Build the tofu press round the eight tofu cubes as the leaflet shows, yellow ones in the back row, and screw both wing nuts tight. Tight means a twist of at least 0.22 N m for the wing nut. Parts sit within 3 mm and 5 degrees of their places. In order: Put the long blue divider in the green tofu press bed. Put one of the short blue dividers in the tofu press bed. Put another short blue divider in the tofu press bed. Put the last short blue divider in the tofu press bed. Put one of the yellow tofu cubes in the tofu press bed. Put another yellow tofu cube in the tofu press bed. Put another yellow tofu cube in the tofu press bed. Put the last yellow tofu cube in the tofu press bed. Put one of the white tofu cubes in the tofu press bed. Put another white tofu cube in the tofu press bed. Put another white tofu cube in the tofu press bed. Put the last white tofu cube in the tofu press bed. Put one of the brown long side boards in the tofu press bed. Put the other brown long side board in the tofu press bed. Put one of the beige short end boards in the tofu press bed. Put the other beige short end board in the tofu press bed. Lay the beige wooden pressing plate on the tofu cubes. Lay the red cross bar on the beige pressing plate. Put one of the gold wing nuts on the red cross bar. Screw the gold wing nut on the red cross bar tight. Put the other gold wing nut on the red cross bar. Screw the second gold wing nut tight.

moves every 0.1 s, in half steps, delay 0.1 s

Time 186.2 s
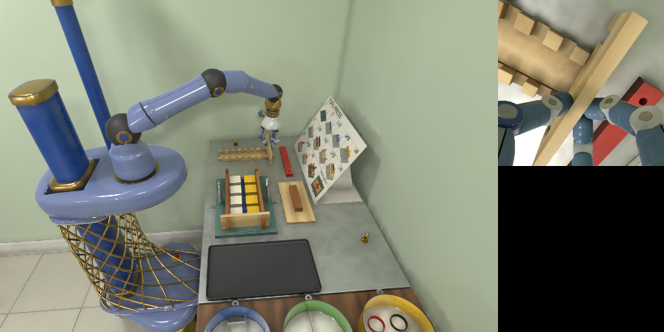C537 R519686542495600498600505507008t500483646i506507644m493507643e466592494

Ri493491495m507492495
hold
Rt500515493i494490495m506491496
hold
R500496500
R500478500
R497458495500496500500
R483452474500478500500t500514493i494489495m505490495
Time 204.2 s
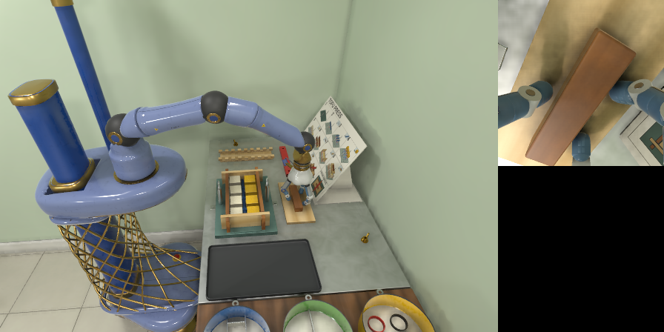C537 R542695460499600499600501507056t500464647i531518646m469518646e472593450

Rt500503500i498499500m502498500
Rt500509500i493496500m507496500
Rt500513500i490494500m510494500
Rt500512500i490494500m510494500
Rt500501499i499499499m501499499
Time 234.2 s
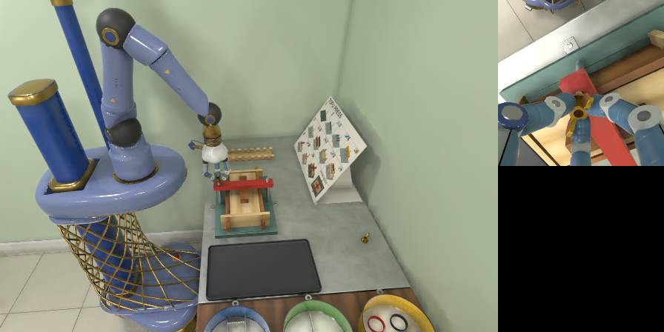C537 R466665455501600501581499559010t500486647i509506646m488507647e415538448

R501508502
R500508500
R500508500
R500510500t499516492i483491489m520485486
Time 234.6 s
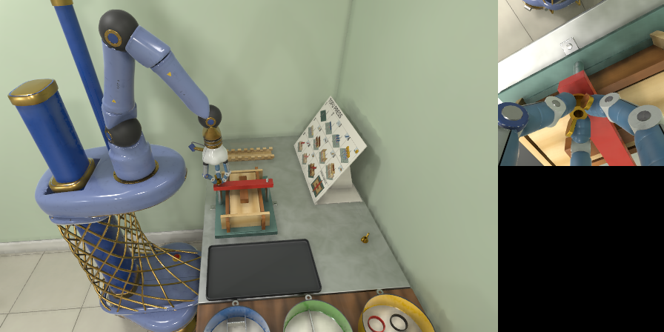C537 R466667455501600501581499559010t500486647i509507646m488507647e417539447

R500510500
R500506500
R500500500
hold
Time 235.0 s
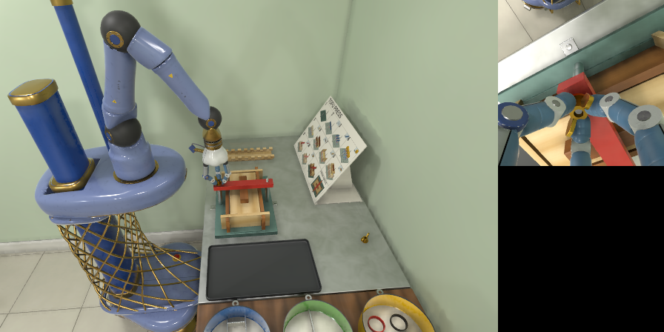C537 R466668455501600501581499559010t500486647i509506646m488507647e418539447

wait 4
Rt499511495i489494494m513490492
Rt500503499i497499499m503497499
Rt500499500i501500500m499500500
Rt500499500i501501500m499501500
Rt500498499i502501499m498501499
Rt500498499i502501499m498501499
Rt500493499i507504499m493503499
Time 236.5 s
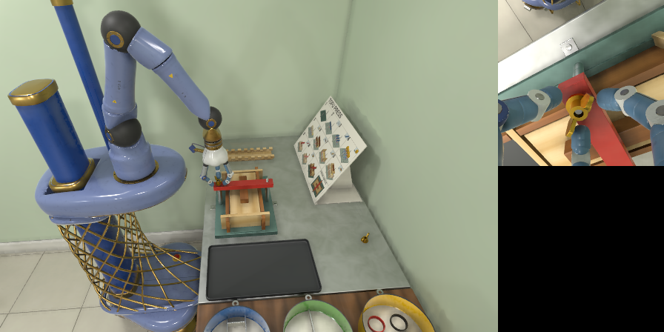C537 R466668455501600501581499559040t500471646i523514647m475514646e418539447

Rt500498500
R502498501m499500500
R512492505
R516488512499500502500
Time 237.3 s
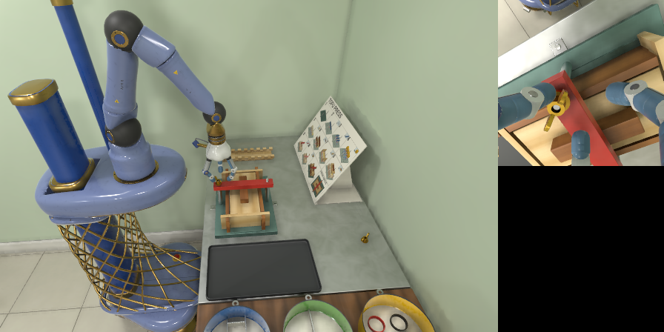C537 R469666460499600499581501559050t500467647i529516647m471516647e420540449

R535500516
R539500500t500503500
R535500483502500499500t500505499
R527502468t500505499
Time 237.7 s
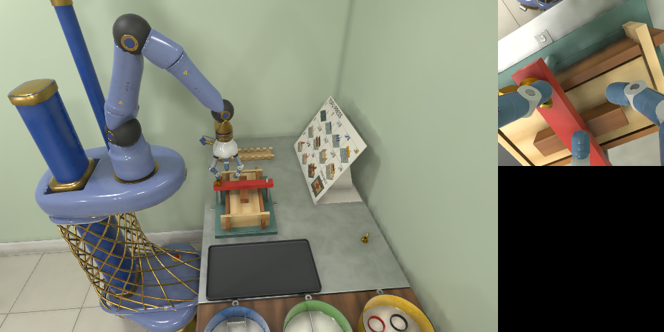C537 R475666463498600500581502559052t500464647i529516647m471516647e425542448

R508502459t500504499
R490500461
R473500470
R462502483t500496501
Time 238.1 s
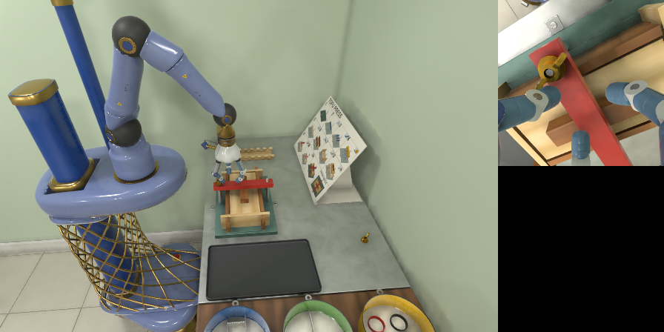C537 R476666456499600500581501559047t500472645i529516647m471516647e425542445

R459502503t500494502
R464500520t500493502
R478500533t500494501
R494500539
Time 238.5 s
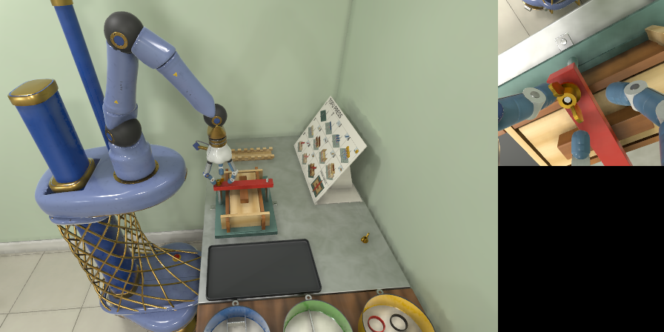C537 R469667457499600500581501559050t500467647i529516647m471516647e420540447

R514500538
R528500528
R536500511t500503500
R540500496t500504500
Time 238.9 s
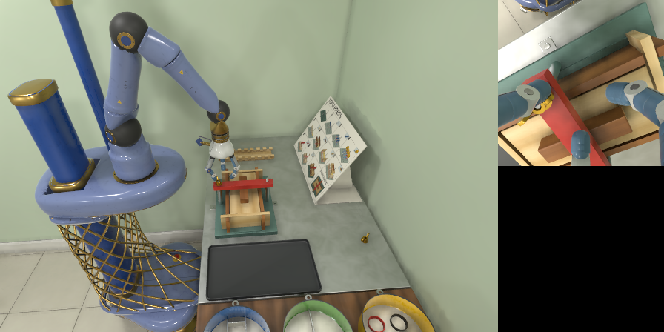C537 R472667463499600500581501559054t500462647i529516647m471516647e422541449

R534500479t500506499
R526502464t500506499
R505502457
R487500460
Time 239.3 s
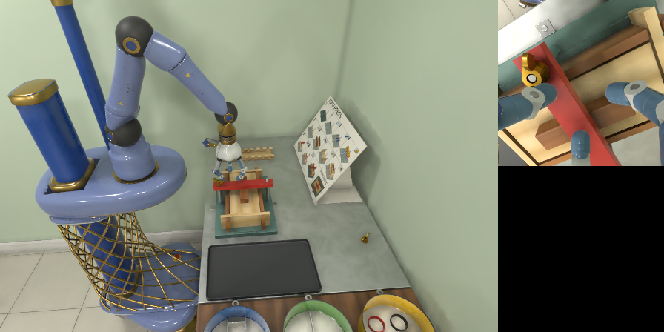C537 R477667459498600500581501559049t500469646i529516647m471516647e426543447

R470500473
R462502487t500496501
R460500506t500495501
R466500521t500494501
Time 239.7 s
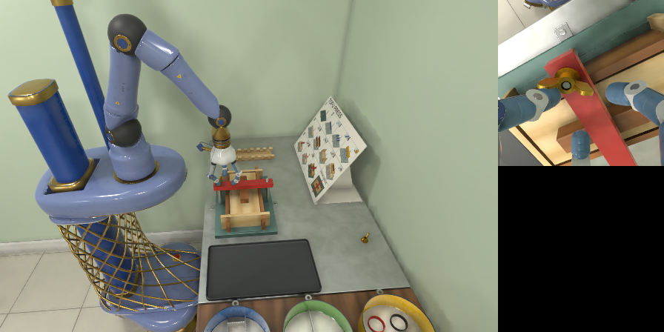C537 R472667455499600500581501559048t500471646i529516647m471516647e422541446

R480500534t500495501
R498500540
R517500535t500499500
R529500525
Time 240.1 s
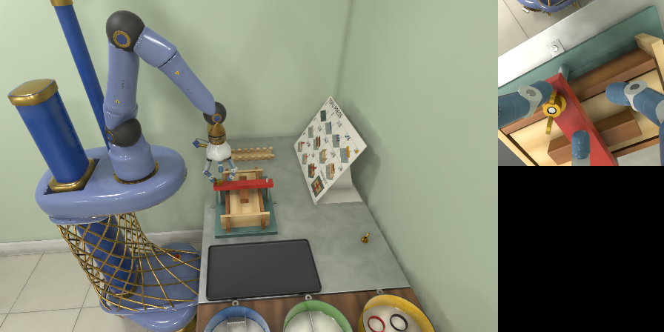C537 R469667460499600500581501559052t500464647i529516647m471516647e421540449

R537502509t500503500e527514487
R539500492t500505499e524514481
R531500475t500506499e515510479
R523500461t500506499
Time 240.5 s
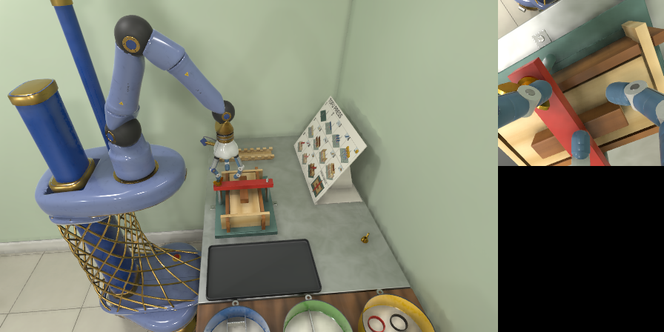C537 R476667463498600500581501559052t500465647i529516647m471516647e426542448

R503500456
R484500463
R467500476t500498500
R461502492t500496501
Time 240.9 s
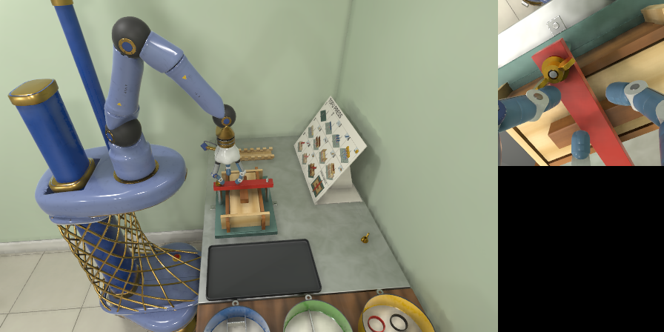C537 R475667455499600500581501559047t500472646i529516647m471516647e425542444

R461502510t500494501
R469500525t500494502
R484500535t500494501
R500500539
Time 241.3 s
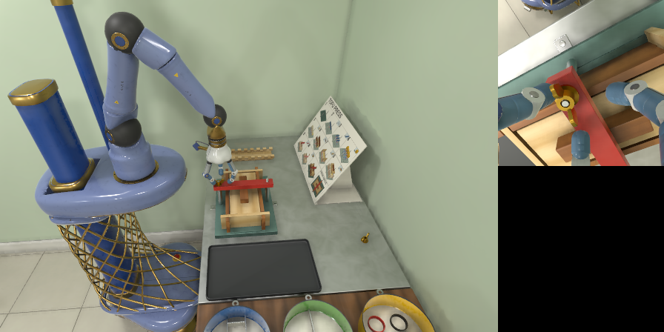C537 R468667458499600500581501559051t500466647i529516647m471516647e421540447

R519500534
R533500522
R539500506t500503500
R539500490t500505499
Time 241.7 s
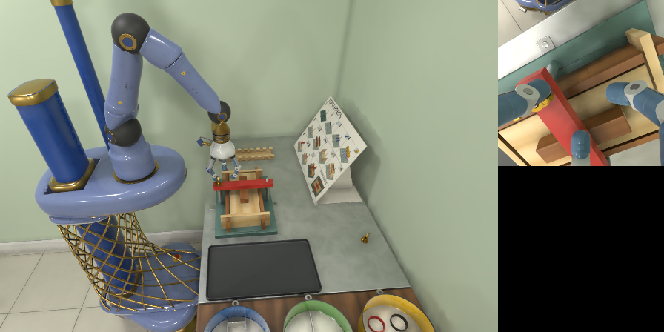C537 R473667463499600500581501559054t500461647i529516647m471516647e424541448

R530500471t500506499
R520500458t500506499
R497500457
R478500464
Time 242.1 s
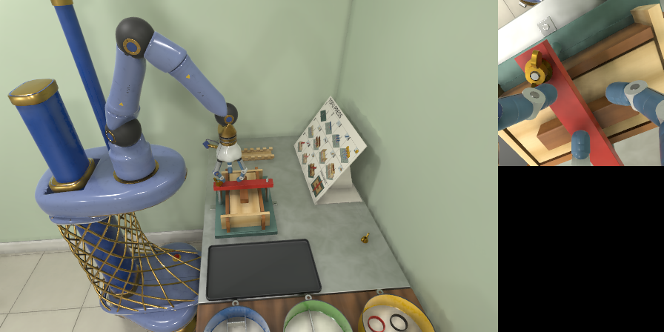C537 R477667458499600500581501559049t500470646i529516647m471516647e427543446

R465500478
R464502489t500496501
R476502496t500494501
R492500500t500494501
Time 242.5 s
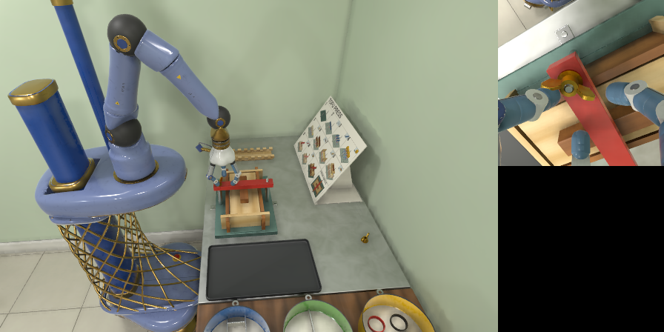C537 R471668454499600500581501559048t500471646i529516647m471516647e422541445

Rt500495501
Rt500496501
R498500499500504500500t500499501i498499500m502499500
R495500495500536500500t500507500i493496500m506497500
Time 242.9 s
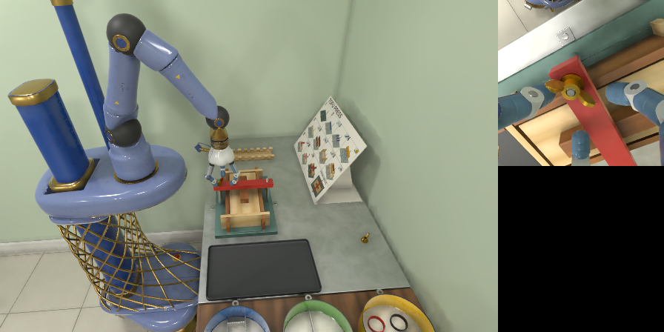C537 R471668454499600500581501559051t500467647i529516647m471516647e422541445

R491498488500576500500t500510500i492496500m508496500
R488498487500600500500t500506498i493496497m507496498
R489500489500606500500t500514495i484491493m516491493
R488500493500608500500t500521491i476486487m524486487
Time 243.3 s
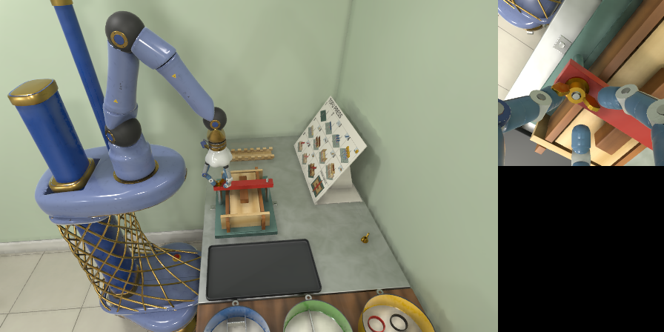C537 R469668452499600500600501509034t500474646i521512646m479512646e421540448

R486500495501608502500t500521491i476486487m524486487
R483500498502608501500m516491491
R485500500500608500500t500511495i486490492m506497498e490496511
R486500504500608500500t500506498i491491495m501503502
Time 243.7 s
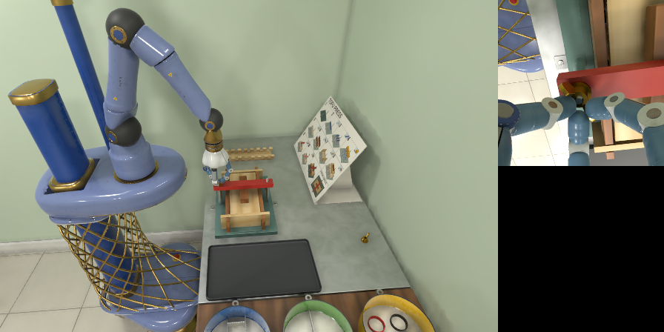C537 R466668452499600502577502436004t500487642i510508642m496500637e419539452

R486500504500606500500t500503500i495493498m497505504
R491502504501586502500t500499501i499494499m494507505
R493502504501560502500t500497502i501496500m491507506
R495502503500542500500t500494502i500499500m492504504
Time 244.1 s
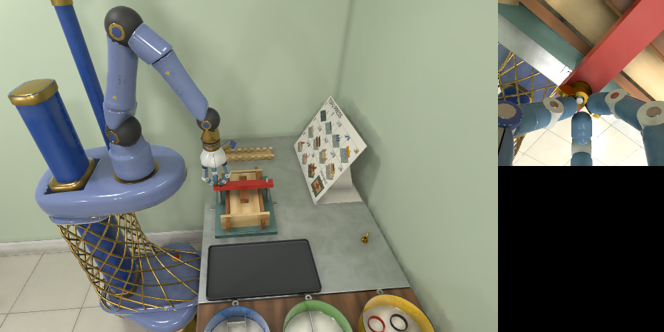C537 R465667452500600501525501403007t500487643i513507644m495504640e418538455

R495502503500538500500t500493503i499501500m493503503
R497504505501538502500i498503501m495502502
R500502506501538502500t500493503i498503500m496502501
R500502506500538500500t500492503i497504500m497502501
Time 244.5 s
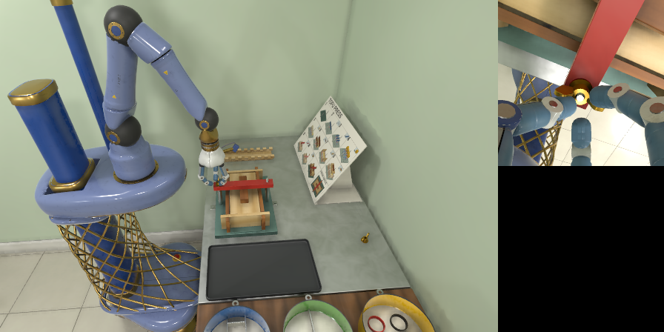C537 R464668453500600501492501400018t500487643i520506646m485509645e417538456

R502502506500538500500m497501501
R502502506500538500500i496504500
R503502505500538500500t500491504i496504500
R503502505500540500500m499501500
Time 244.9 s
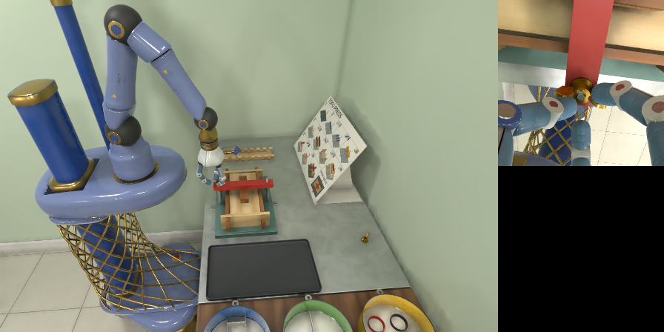C537 R463668454501600501465501406022t500487642i523506646m483510646e417538457

R505502505500540500500
R507502504500538500500
R507502504501538502500
R507502502501532502500i492504499m501499500
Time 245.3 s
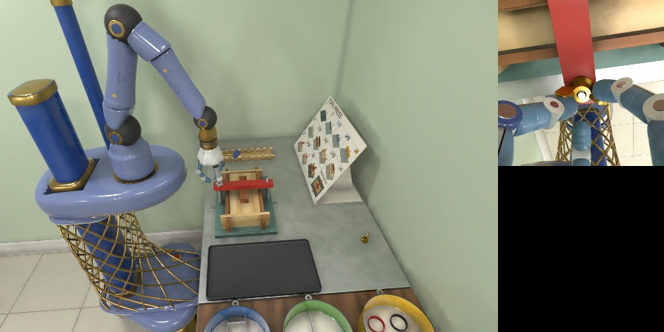C537 R463667455501600501441501419024t500488642i526505647m482511646e417538459

R508502500500522500500t500491504
R508502498502516499500i489505499
R508502498502514499500i490505499
R508502498500514500500
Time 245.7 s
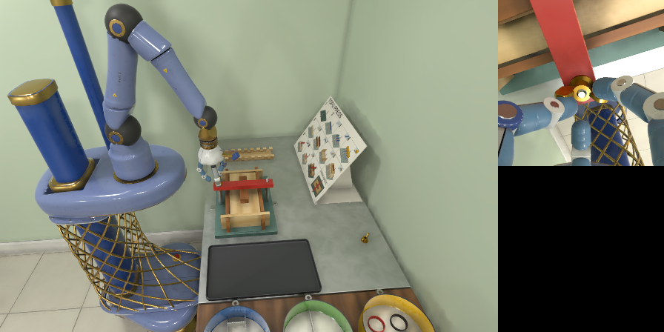C537 R463667455501600501430501429024t500488643i527504647m483510646e417538459

R508504498500514500500i491506499m499501500
R510504497500514500500
R510502497500516500500
R510502497500516500500
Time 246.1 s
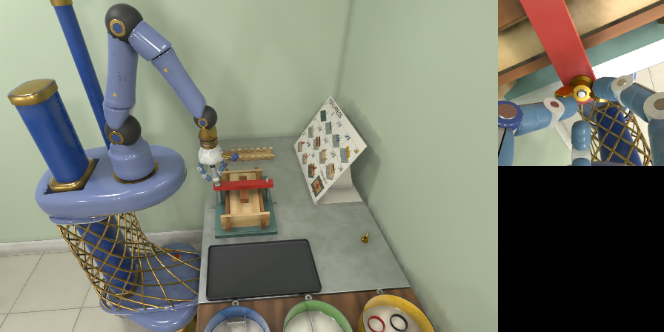C537 R463667456501600501424501435024t500488643i527504647m482510646e417538460

R501500498500494500500t500490504
hold
hold
hold
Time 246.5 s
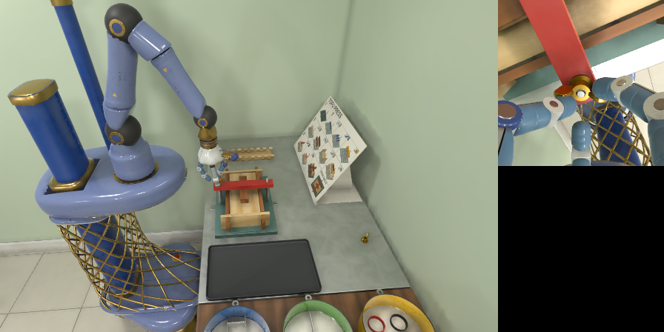C537 R463667456501600501425501434025t500487643i527504647m482511646e416537460

hold
R505502497501490502500i494502499
R509500496499478504500t500490503i495502499m499501500
R506484498499478502500i497503500m498501501
R507466502t500489503
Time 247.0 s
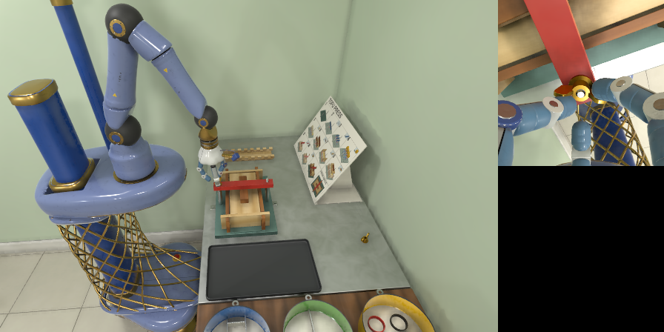C537 R463667455499600501429500429025t500487643i526504646m482511646e417538459

R523456500499502498500t500490503i497503500
R543460497500514500500t500493502i496506500m499500500
R550472495501518502500t500498501i497505500
R542484495501516502500t500501500i498503500
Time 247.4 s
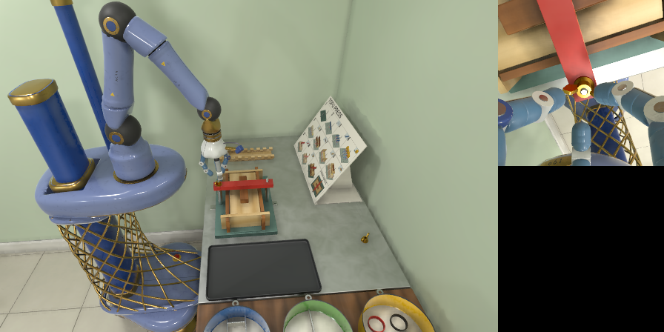C537 R467660455500600500429500429032t500475647i523509647m480512647e413536460

R524494498500510500500
hold
hold
hold
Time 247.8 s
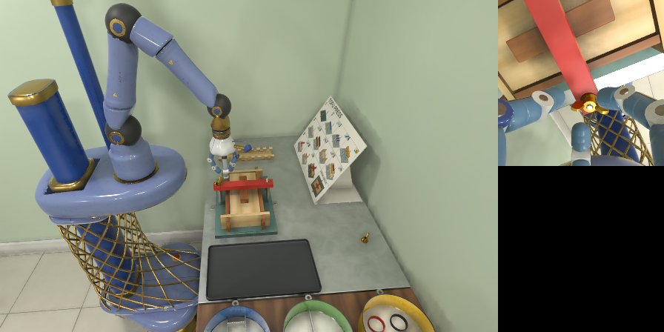C537 R473658455499600500424500435032t500476647i521512647m480512647e416537460

B502497500
B506488500
B513475499
B519463499
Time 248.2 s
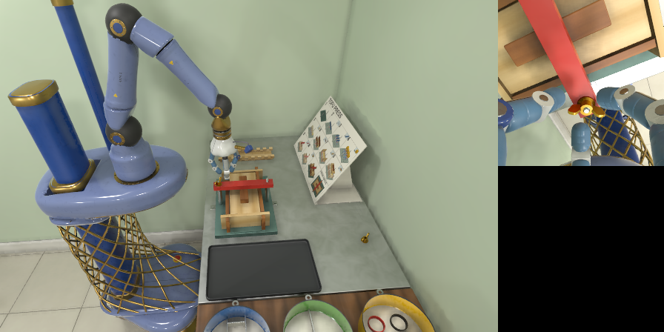C537 R475658452499600500424500435032t500476647i521512647m480512647e417537458

R503500495501500502500 B524454499
B527448498
B528444498
B528445498
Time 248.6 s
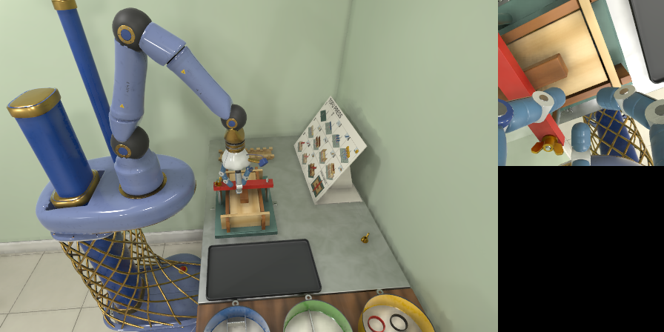C537 R487658432499600500424499435032t500476647i521512647m480512647e428537441

B525450498
B521459499
B516470499
B509482499
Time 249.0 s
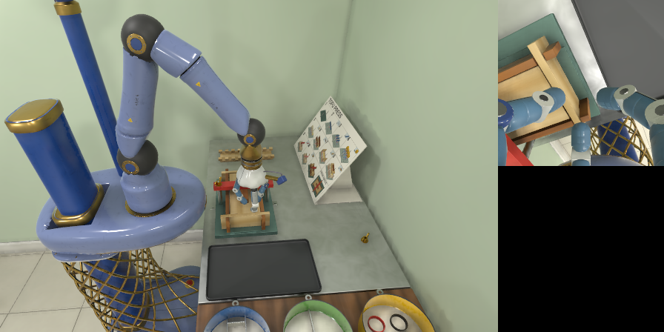C537 R498658413498600501423499436032t500476647i521512647m480512647e440537421

hold
R497498503
hold
hold
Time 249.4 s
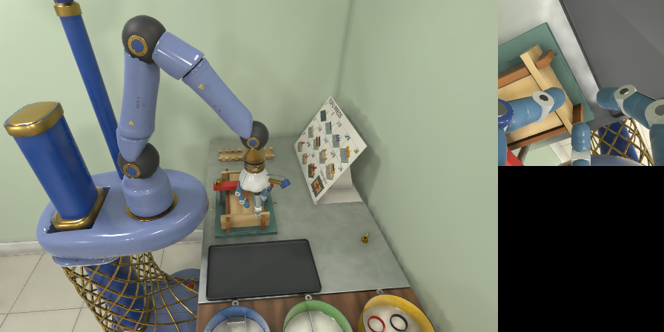C537 R499658411499600500423499436032t500476647i521512647m480512647e443537416

hold
hold
hold
hold
R500476500
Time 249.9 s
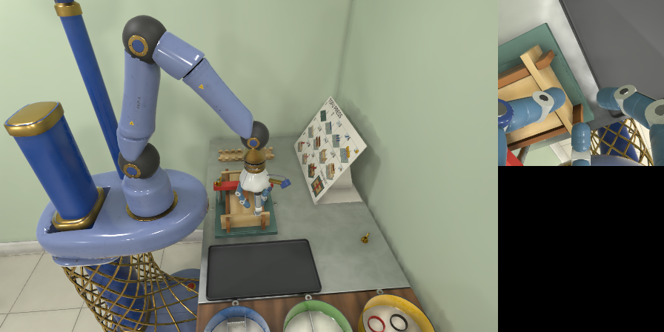C537 R499658410499600500423499436032t500476647i521512647m480512647e443537417

R506458500500496500500t500503500i498499500m502499500
R539472500499480496500t500505498i494496497m506496497
R579502499498462494500t500502500i498499500m502499500
R606528500498450494500t500505498i493496497m507496497
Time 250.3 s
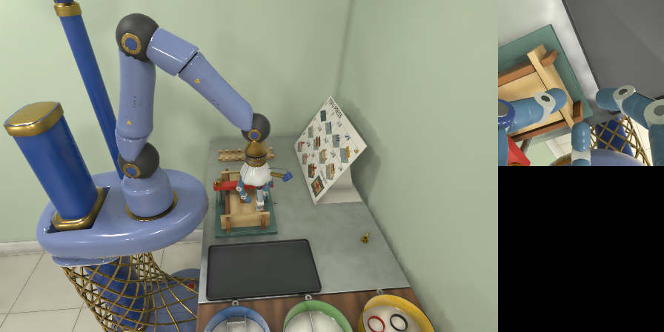C537 R502652410500600500427500431028t500478646i519511646m481511646e441537417

R613538502498444492500t500510496i488493494m512493494
R615544502497442490500t500499501i502501501m498501501
R616544501497442488500i505503503
R616544501494444487500
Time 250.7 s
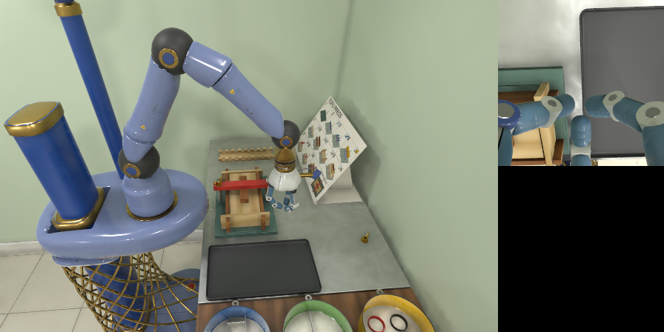C537 R525659411504600499458501409009t500485644i510506642m490505642e460545415

R615544502494444487500
R615544502493442489500e575568477
R616544499493442489500
R618544499490442488500
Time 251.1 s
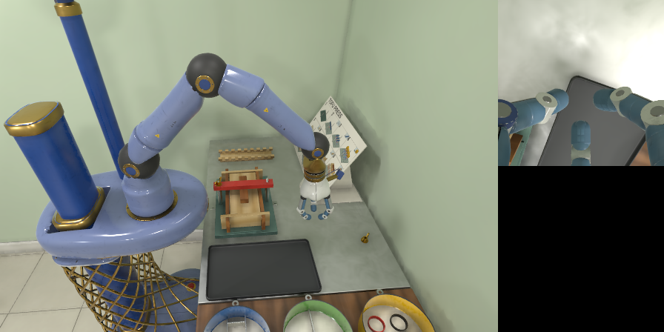C537 R549668411510599498498499400026t500479647i518511647m482510646e477558411

R616544501490442488500
R616544501490444488500
R616544499489444489500
R610544501489446489500
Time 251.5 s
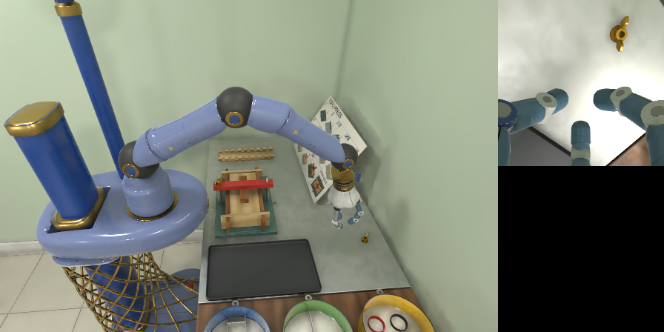C537 R573677411516599498538492408026t500479647i518511647m482510646e491577408

R598544502489452489500
R562546499493470491500
R525546501496488495500
R506530498
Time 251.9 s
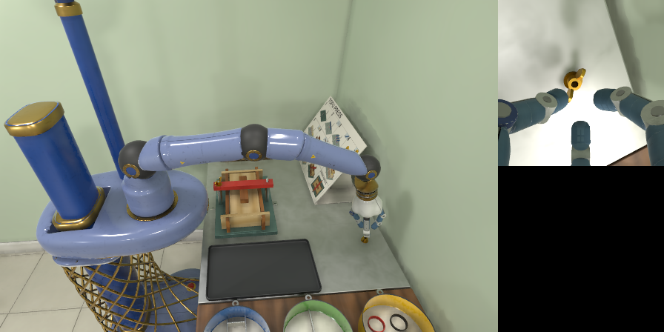C537 R592687411522598498565484425026t500479647i518511647m482510646e501601410

hold
hold
hold
R501516502502500499500
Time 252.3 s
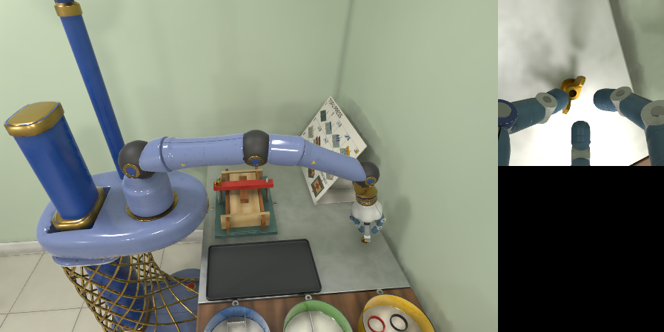C537 R593690411523597497565483426026t500479647i518511647m482510646e501604410

R501532502502498499500t500503500i497498500m502499500
R501536502t500505500i496498500m504498500
R500528500
R498518501t500504498i495497497m505497498
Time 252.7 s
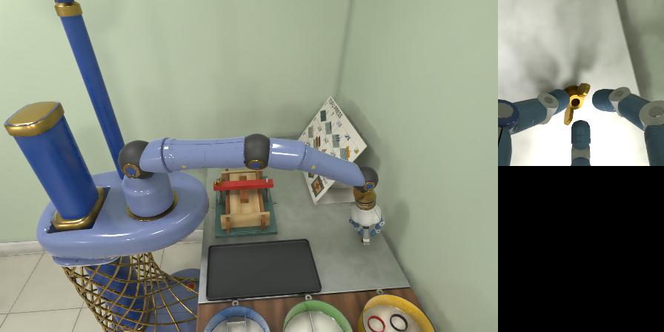C537 R593695411523597498566483427024t500480647i517510647m482510646e502608410

Rt500509496i488493494m511494495
R496500501501500502500t500501500i500499500m501500500
R492500500501500504500t500502500i499499500m501499500
R485500500500500508500t500506497i494496497m505496497
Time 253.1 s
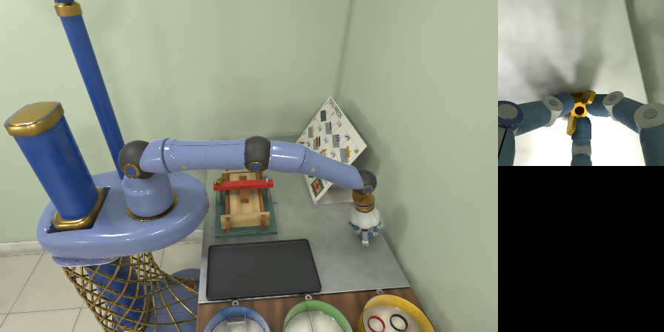C537 R593698412523597498566483427013t500484646i511507645m488507645e502609410

R477500500501500512500t500510495i490493494m510493494
R471500502500500515500t500507497i493494496m506495496
R469500500500500515500i495495497m505495497
R469500502500500516500t500505498m504496498
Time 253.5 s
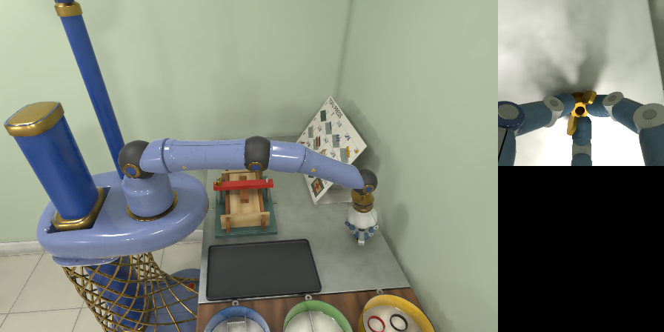C537 R588698412516599499567489427011t500485646i511507645m489507645e502609410

R471500502500500516500i496496498
R473502501500500516500t500505498i497496498m503497498
R475502501502500514500i498497499m503497499
R484502500t500504498m502498499
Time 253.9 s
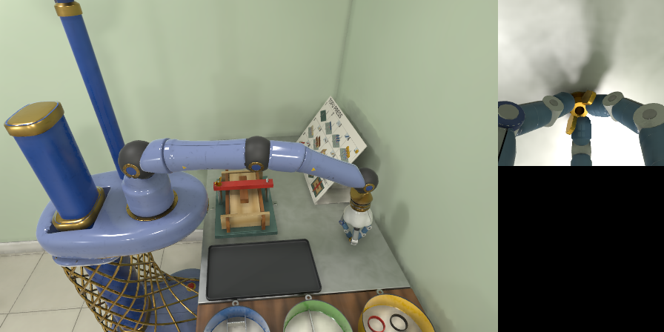C537 R582698412505600499568496427012t500485646i511507645m488507645e502610411

Ri499497499
Rt500503499i500497500m501498499
Rt500504498i498497499m503497498
Rt500508497i494494497m507495496
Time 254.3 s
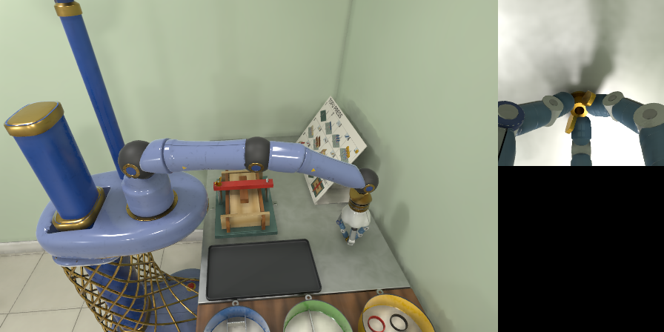C537 R580698412501600500568499427013t500484646i511507645m488507645e502610410

Rt500511495i491493494m510493494
hold
Ri491493495
Rm510493494
Rt500511495i491492495
Rt500508496i493494496m508495496
Rt500503499i497498499m503498499
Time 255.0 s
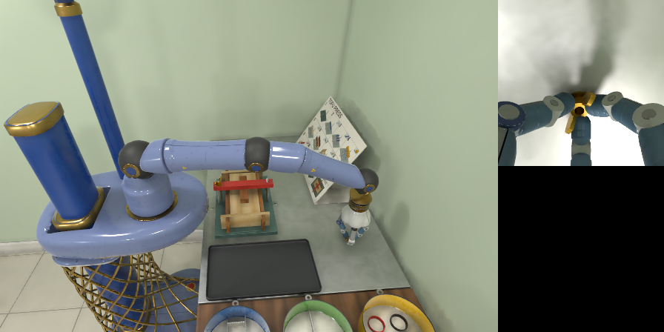C537 R580698412501600500568499427011t500485646i510507645m489507645e502610410

Rt500499500i501500500m499500500
Rt500499500i501501500m499501500
Rt500498500i502501500m498501500
Rt500498500i502501500m498501500
Rt500496500i503501500m497502500
Rt500497500i503501500m497501500
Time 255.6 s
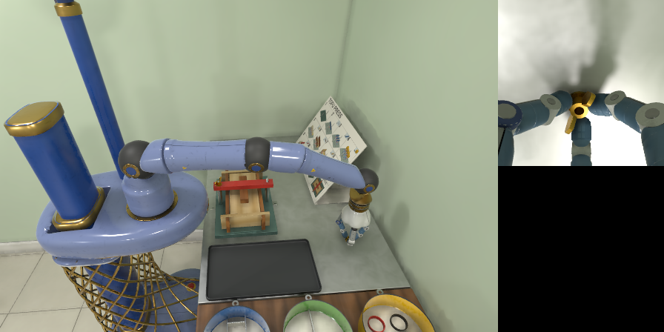C537 R580698412501600500568499427017t500482647i512508645m487508645e502610410

Ri503501500m497501500
Rt500499500i503501501m497501501
Ri503501501
Ri503501501m498501501
Ri502501501
hold
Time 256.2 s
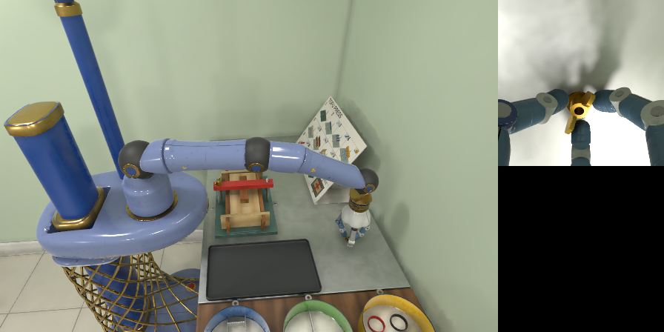C537 R580698412501600500568499427025t500479647i518510646m482510646e502610411

hold
R500500500498502501500
R499500498499502502500t500503500i498499500m502499500
Rt500505500i496498500m504498500
hold
